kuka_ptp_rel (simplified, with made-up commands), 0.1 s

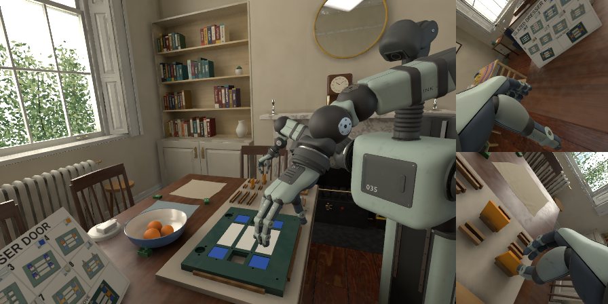R joints 156 71 -125 67 -75 10 -9, 33 -750 91, -1 0 -100, 65 -76 0, 17, tips 13 24 104, 19 54 105, 5 55 105, -8 34 56. L joints 157 0 30 95 29 -26 3, 554 71 303, 0 0 -100, -100 0 0, 81, tips 13 10 103, 18 -89 104, 3 -89 105, -11 -90 102. Torso joints 642. Base. Camera 802 386 539, -42 -88 -23, -90 44 -6

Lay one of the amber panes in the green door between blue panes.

R: PTP_REL {A1 -0.07, A2 0.20, A3 0.41, A4 -0.02, A5 0.34, A6 0.02, A7 -0.13}
R: GRIP(17.6)
